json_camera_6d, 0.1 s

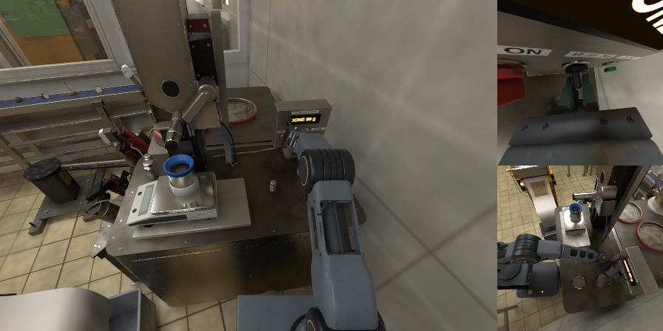R 248 -106 933, 46 -4 89, 73 -56 -40, 11. Base. Camera 701, 0 -72 -69
{"arm": {"position": [0.248, -0.106, 0.933], "rotation": [-0.515, -0.827, 0.225, 0.726, -0.561, -0.398], "gripper": 0.011}, "base": [0.000, 0.000, 0.000]}

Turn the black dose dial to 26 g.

{"arm": {"position": [0.249, -0.106, 0.933], "rotation": [-0.452, -0.872, 0.187, 0.818, -0.489, -0.304], "gripper": 0.008}, "base": [0.000, 0.000, 0.000]}
